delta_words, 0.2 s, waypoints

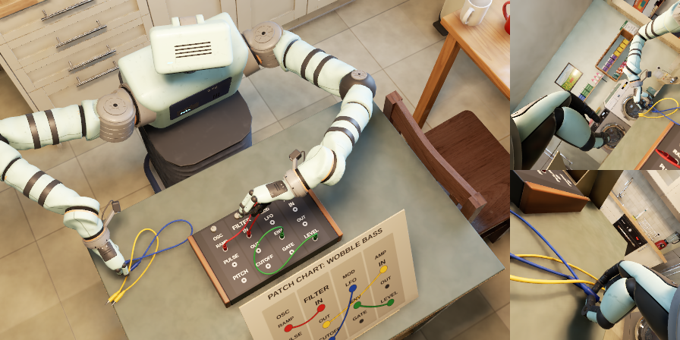R -368 1394 422, 0 100 0, 53 0 -85, 1, tips 15 29 91, 16 46 91, 6 38 53. L -37 1169 474, -49 81 -32, 76 58 30, 12, tips 13 -22 105, 13 -56 106, 5 -37 62. Base. Camera 1414, -2 89 45, 100 2 0

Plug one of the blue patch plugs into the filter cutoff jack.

R close 1t501506498i501494496m500500500 L right 0 open 1t499500500i500500500m500500499 B500500500
